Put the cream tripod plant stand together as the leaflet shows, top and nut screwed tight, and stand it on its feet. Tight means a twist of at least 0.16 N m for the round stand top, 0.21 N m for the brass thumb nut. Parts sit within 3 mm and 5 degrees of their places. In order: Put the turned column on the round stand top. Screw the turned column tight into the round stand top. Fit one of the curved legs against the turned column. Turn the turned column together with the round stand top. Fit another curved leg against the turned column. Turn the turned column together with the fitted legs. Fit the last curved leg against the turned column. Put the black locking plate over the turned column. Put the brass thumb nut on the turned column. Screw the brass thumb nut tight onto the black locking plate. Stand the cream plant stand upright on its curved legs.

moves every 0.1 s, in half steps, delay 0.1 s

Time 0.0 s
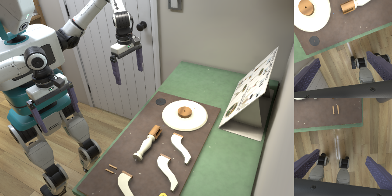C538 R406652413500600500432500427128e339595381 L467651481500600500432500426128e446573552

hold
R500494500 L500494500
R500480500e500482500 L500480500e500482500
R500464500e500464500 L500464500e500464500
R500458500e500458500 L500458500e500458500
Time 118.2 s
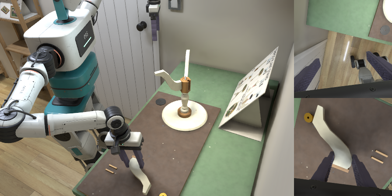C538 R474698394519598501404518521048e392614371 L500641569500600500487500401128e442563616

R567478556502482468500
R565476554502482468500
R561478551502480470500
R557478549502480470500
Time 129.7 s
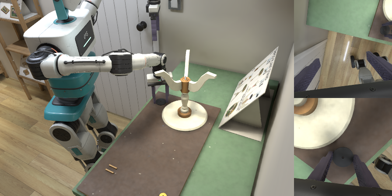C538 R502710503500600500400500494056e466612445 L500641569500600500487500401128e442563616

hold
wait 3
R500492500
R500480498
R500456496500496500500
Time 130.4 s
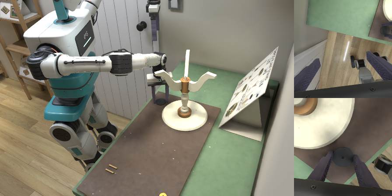C538 R501710503500600500400500494056e466612444 L500641569500600500487500401128e442563616

R496436492500492502500
R495422484500484502500
R495414478500476504500
R497410478500474504500e489448475
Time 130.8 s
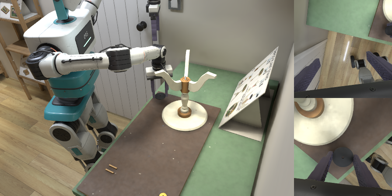C538 R501696501500600500401500487056e465604440 L500641569500600500487500401128e442563616

R501408478498472504500
R509406478498470502500
R517410479500468502500
R527414475500468502500
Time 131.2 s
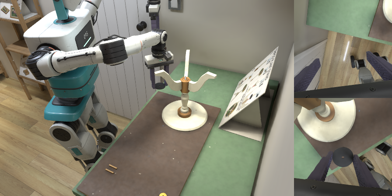C538 R502676496498600500406498465056e462593435 L500641569500600500487500401128e442563616

R536420470500470500500
R546426464500472500500
R554432461500472498500
R558442457500472498500
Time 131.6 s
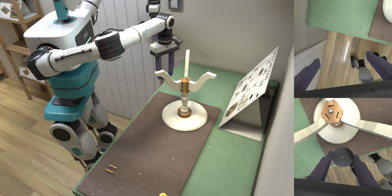C538 R510657489497600500417498444056e461588434 L500641569500600500487500401128e442563616

R565450451500476496500
R565458449500478496500
R561466453500480496500
R546478466498486498500
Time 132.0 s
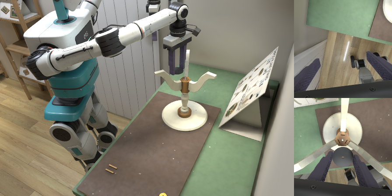C538 R522647480499600500428499431056e461587439 L500641569500600500487500401128e442563616

R529488480498492498500
R515494491
R504498496
hold
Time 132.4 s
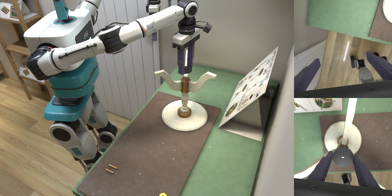C538 R530642474500600500435500424056e462588445 L501641569500600500487500401128e442563616

hold
R500508500
R502516500
R502526500
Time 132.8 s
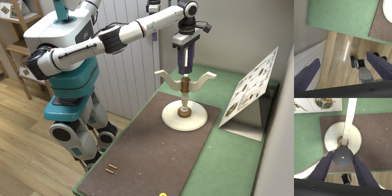C538 R530643473500600500435500424056e462588445 L500641569500600500487500401128e442563616

R500532500
R500532500498500498500
R500526500
R500520500500500500500
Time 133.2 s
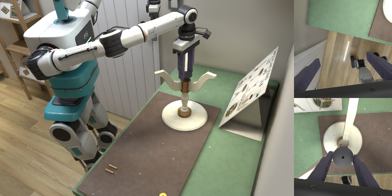C538 R531649473501600499435500424056e463591442 L500641569500600500487500401128e442563616

R500516500
R500512502
R500508502
hold
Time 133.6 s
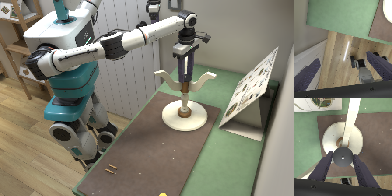C538 R531653473501600499435500424056e463592441 L500641569500600500487500401128e442563616

hold
hold
R500500500500500500514
hold
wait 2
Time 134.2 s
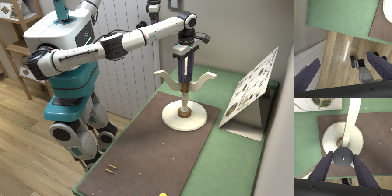C538 R531654474501600499435500424063e463593441 L500641569500600500487500401128e442563616

hold
hold
R500494500
R500486500
R498476496
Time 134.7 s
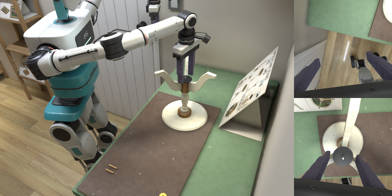C538 R531653473501600499435500424070e463592441 L500641569500600500487500401128e442563616

R495468486500498502500
R490476465500494504488
R483498443498492506500
R476518425498492508500
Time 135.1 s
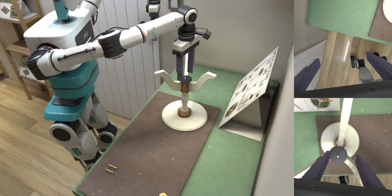C538 R530648470499600499436499423070e462590440 L500641570500600500487500401128e442563616

R474530416497490510500e487502439
R475536413497490510500e481508437
R475536413498492506500
R475538411498496506500
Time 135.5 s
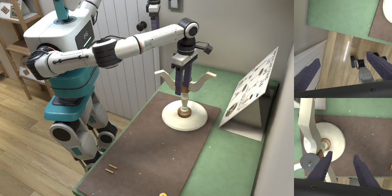C538 R524654449493600496443493418058e459591425 L500641569500600500487500401128e442563616

R475538413500496504500
R475540414500496504500
R475540414
R477538413
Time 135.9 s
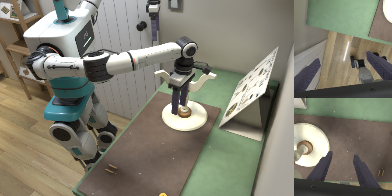C538 R518663430490599496446491416058e454595411 L500641569500600500487500401128e442563616

R477540413
R475542414500502500500
R477540415
R477540413500504498500e468510462
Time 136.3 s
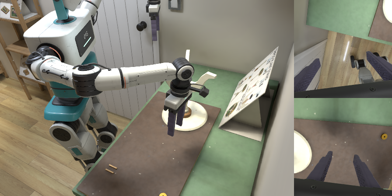C538 R513672410490599496445491417058e447599399 L500641569500600500487500401128e442563616

R477542413e464512464
R475540414500504496500
R475540414500506496500
R475540414502508494500
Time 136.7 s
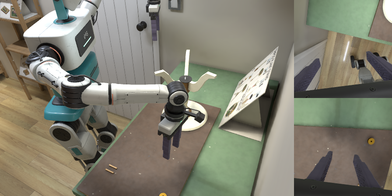C538 R507682391492600497442493419058e439603391 L500641569500600500487500401128e442563616

R475540414502510494500
R472538416500510494500
R474534422500510492500
R480528435502508492500
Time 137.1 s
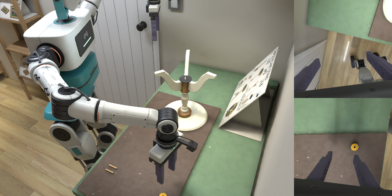C538 R501690372497600499437497423058e432608384 L500641569500600500487500401128e442563616

R486518455502506494500
R493510478
R496504492
hold
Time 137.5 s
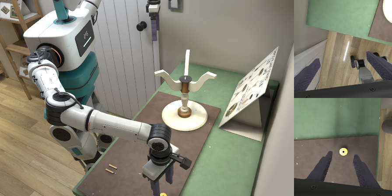C538 R499694364500600501434501425058e427611382 L500641569500600500487500401128e442563616

hold
hold
R500510500
R500522500
R498540502
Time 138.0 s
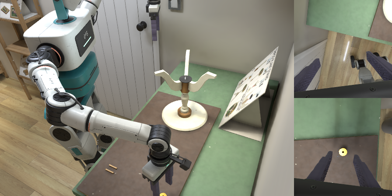C538 R498696363500600500434500425058e427611382 L500641569500600500487500401128e442563616

R500552502498502500500
R498550500
R498542500500500500460
R500528500500500500460
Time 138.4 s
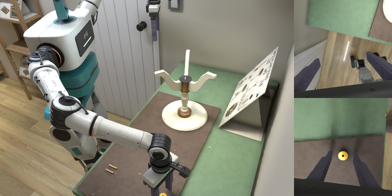C538 R498706364500600500433499426058e429615383 L501641569500600500487500401128e442563616

R502514500500500500460
hold
hold
R500500498500500500462
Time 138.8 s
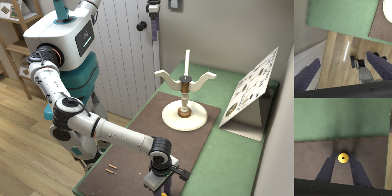C538 R498709364500600500433500426028e430618384 L500641569500600500487500401128e442563616

hold
R500500500
hold
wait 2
R500490500
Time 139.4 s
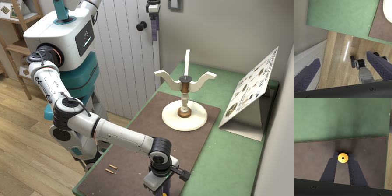C538 R498709364500600500433500426027e430618384 L500641569500600500487500401128e442563616

R500478502
R505462514502496500500
R512452531508492502500
R523448551512488505500e527476515
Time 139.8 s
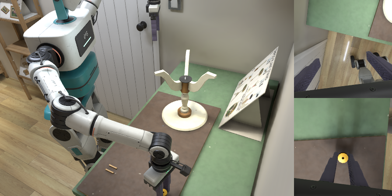C538 R499703366500600501435501424027e429615383 L500641569500600500487500401128e442563616

R530452572516484507500
R532454582518482509500
R531454586518482507500
R529452590516480505500
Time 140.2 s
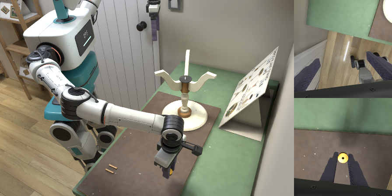C538 R505692382493599513444507417027e437612388 L501641569500600500487500401128e442563616

R527452590514480503500
R525452587512482503500
R525452587512482501500
R523452587510482501500
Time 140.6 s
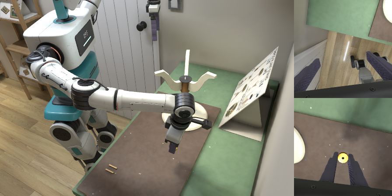C538 R511683399489597521456514412027e444609395 L500641569500600500487500401128e442563616

R521452589508482498500
R521452587504484496500
R519452587502484496500
R519452585502484496500
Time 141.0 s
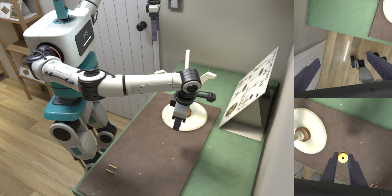C538 R516670421487596524470519407027e449605401 L500641569500600500487500401128e442563616

R519454585500484494500e522472537
R521452585496484492500e524466543
R522452583494484492500
R522452583492484492500
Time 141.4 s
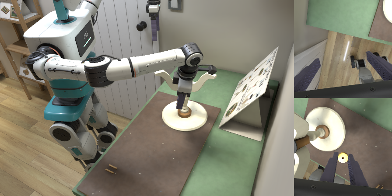C538 R520661438489597522481519404027e454599410 L500641569500600500487500401128e442563616

R522454583490484491500
R524452581489486489500
R524454579487486489500
R524456575485486489500
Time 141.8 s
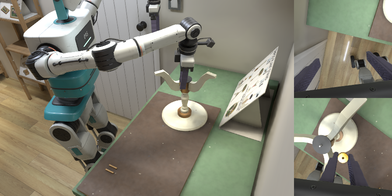C538 R526649459494599512496512401027e459592424 L501641569500600500487500401128e442563616

R524460569482486491500
R519470551486490493500
R512480533492494494500
R505490514
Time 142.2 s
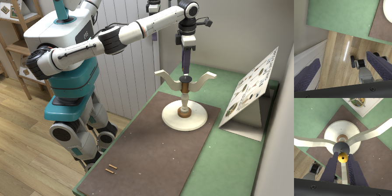C538 R530642472499600501505501400027e462588444 L500641570500600500487500401128e442563616

R502498502
hold
hold
R500508500
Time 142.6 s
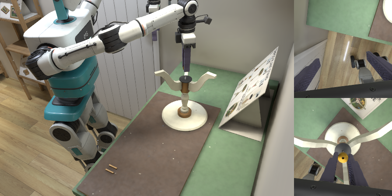C538 R531641474501600500506500400027e462587446 L500641569500600500487500401128e442563616

R500516500
R498526500
R498532500
R500532500
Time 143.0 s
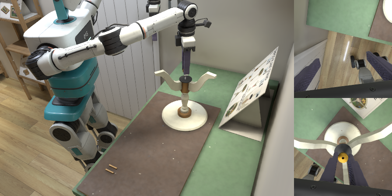C538 R530645474501600500506500400027e462589444 L500641569500600500487500401128e442563616

R500528500
R500522500
R500516500
R500510500
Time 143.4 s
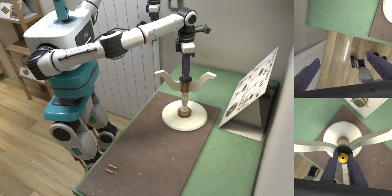C538 R530651474500600500506500400027e463591441 L500641569500600500487500401128e442563616

R500506500
hold
hold
R500504500500544500500
R500506500500588500500
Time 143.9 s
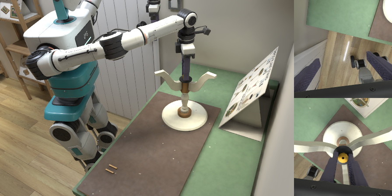C538 R530652474500600500506500400027e463592441 L500641569500600500487500401128e442563616

R500508500500602500500
R500508500502604500500e500494502
R500508500502604502500e498494504
R500508500502604502500
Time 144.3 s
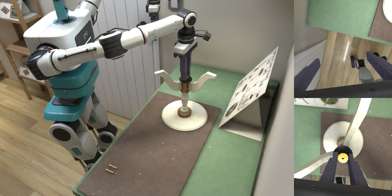C538 R530652474501600500438501422027e462591441 L500641569500600500487500401128e442563616

R500508500502604500500
R500508500500604500500
R500508500502604502500
R500508500502604502500
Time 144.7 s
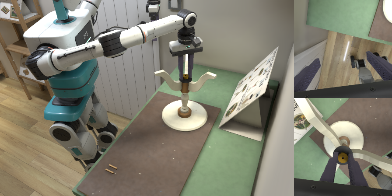C538 R530652474501600501402501480027e462590441 L500641569500600500487500401128e442563616

R500508500502604500500
R500508500500604500500
R500508500502604502500
R500508500502602502500e498492504
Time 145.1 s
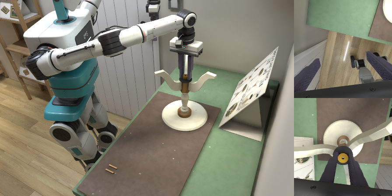C538 R531652474502600501423501564027e462589441 L500641569500600500487500401128e442563616

R500508500502602500500
R500508500500604500500
R500508500502604502500
R498508502502604502500
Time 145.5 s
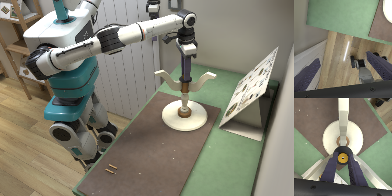C538 R531652474502600501491499600027e461587441 L500641569500600500487500401128e442563616

R500508502502604502500
R500506502502604502500
R500506502500604500500
R500506502500604500500
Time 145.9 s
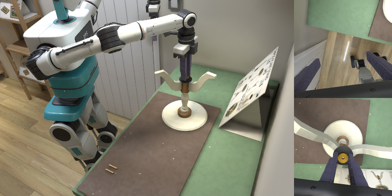C538 R531652473502600501565499576027e461586442 L500641569500600500487500401128e442563616

R500506502502604500500
R500506502502604500500e498490508
R500506502502604500500
R500506502502602500500
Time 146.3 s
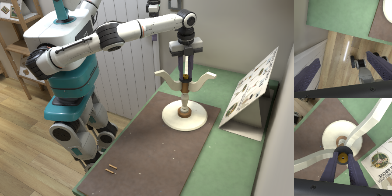C538 R531652473502600500600498507027e461584444 L500641569500600500487500401128e442563616

R500506502502602500500
R500506502502596500510
R500506502502560500500
R500506502500522500500
